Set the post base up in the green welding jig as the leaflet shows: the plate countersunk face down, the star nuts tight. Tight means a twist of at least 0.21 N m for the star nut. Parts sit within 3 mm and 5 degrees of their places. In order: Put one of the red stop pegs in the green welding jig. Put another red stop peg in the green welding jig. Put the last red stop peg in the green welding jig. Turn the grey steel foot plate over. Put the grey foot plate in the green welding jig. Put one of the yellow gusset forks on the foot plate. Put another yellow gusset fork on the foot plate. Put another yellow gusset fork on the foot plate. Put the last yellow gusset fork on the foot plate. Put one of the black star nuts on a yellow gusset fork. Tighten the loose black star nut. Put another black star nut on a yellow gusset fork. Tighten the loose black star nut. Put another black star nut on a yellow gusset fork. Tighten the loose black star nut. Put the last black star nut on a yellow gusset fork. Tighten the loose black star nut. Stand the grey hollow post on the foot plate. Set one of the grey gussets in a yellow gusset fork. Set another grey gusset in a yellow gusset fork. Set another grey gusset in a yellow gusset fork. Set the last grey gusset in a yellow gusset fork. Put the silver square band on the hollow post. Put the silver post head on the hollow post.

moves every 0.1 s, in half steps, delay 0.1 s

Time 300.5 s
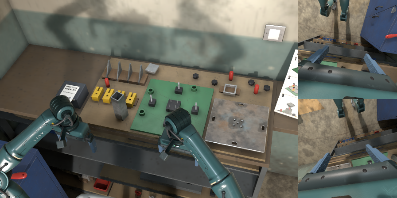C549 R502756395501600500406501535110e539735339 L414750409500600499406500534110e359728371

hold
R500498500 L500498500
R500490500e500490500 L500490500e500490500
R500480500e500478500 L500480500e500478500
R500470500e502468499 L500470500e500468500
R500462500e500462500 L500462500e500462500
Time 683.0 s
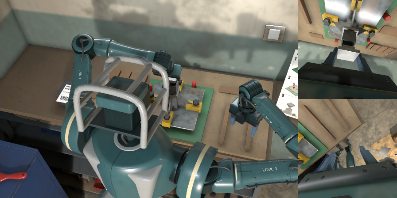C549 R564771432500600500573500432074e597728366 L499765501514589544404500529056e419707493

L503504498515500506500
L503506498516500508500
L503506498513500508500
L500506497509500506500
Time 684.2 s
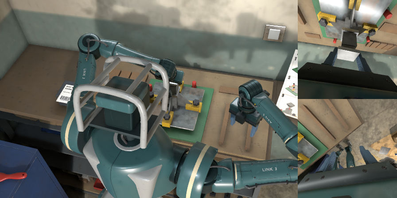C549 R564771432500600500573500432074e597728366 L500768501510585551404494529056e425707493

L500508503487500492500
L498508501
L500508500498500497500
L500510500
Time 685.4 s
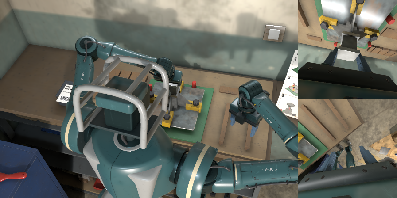C549 R564771432500600500573500432074e597728366 L500772501513588545404500529056e421711494

hold
hold
hold
L500500500500500500516
hold
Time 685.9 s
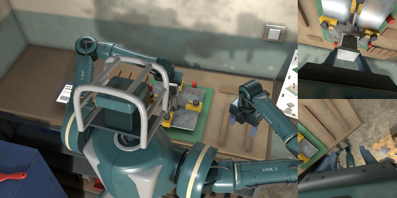C549 R564771432500600500573500432074e597728366 L500772501514588545404500529056e421711494

hold
hold
L500496500
L497480500
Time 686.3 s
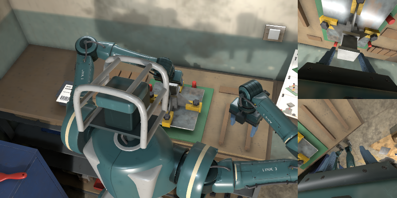C549 R564771432500600500573500432074e597728366 L500772501514588545404500529072e421711494

L492462499498500501500
L465450494494498502500
L436450488490498503500
L412464484485498504500
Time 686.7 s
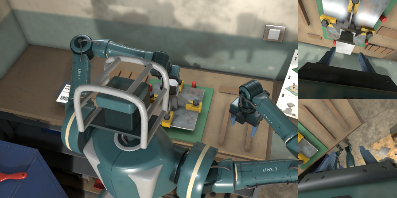C549 R564771432500600500573500432074e597728366 L495764500512590542404500528072e417708493

L400480480482498506500
L394490480479498506500
L393494481479496506500
L392496479482496506500
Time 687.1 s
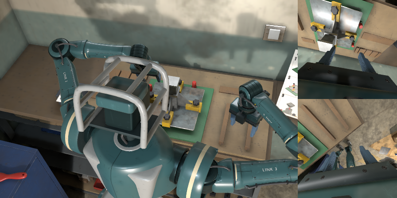C549 R564771432500600500573500432074e597728366 L474760496509595530404501527072e397709491

L392496479482498506500e404522460
L392494479480498507500e407524453
L392494479480496507500
L392496479480496507500
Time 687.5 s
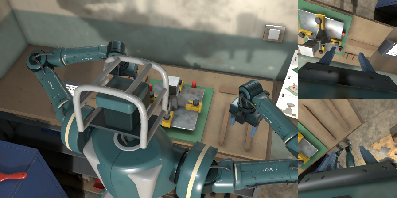C549 R564771432500600500573500432074e597728366 L453758492506598519403501525072e376714482

L393496481480498507500
L396502481480498507500
L407510483483498508500
L439524489489498506500
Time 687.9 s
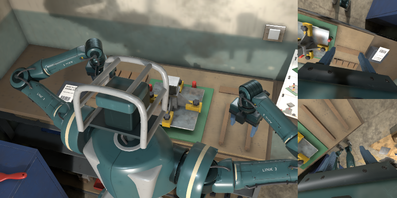C549 R564771432500600500573500432074e597728366 L428758487502600503403501523072e359724470

L471532495
L489522498497500502500
hold
hold
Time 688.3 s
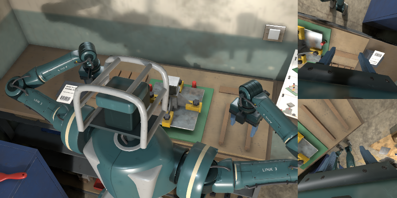C549 R564771432500600500573500432074e597728366 L422762486500600499403500523072e354729464

hold
hold
hold
hold
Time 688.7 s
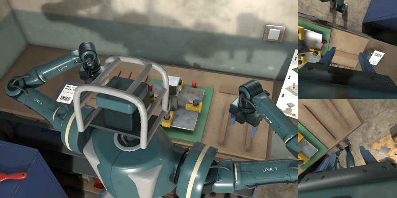C549 R564771432500600500573500432074e597728366 L422762486499600499403500523072e354729464

hold
hold
hold
hold
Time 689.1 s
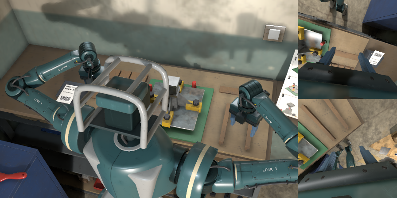C549 R564771432500600500573500432074e597728366 L422762486499600499403500523072e354729464

done
